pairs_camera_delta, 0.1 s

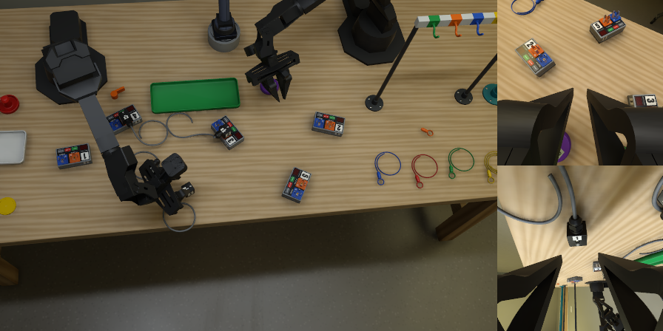R -174 50 1435, 50 -5 87, -57 -78 28, 44. L 87 -191 1503, 23 76 61, -84 47 -27, 16. Camera 1412, 7 -40 -92

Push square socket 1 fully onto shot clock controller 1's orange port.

R: position x=+1 y=+1 z=+3 rotation rx=-0.1 ry=+0.0 rz=+0.0 grip=+1 | L: position x=+0 y=+0 z=+0 rotation rx=+0.0 ry=+0.1 rz=+0.0
